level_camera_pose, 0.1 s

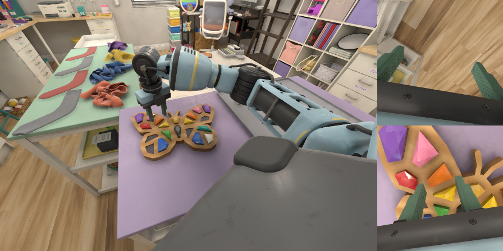R -122 374 419, -1 100 0, 75 1 66, 48. L -433 145 -108, 0 100 0, -73 0 -68, 110. Base. Head -43 46. Camera 431, 0 72 70, 100 0 0
R470593355499600500575501566048 L392536223500600500427500432110 B500500500 E500500

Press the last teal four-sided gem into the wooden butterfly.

R473590355500600500577500564048
